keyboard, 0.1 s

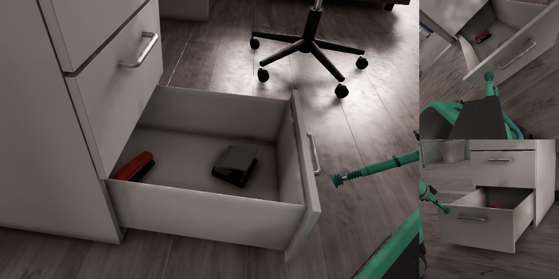R 281 442 369, -77 63 9, 42 39 82, 40. Camera 676, 3 67 74, 100 -5 0

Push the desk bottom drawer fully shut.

> f7 w1
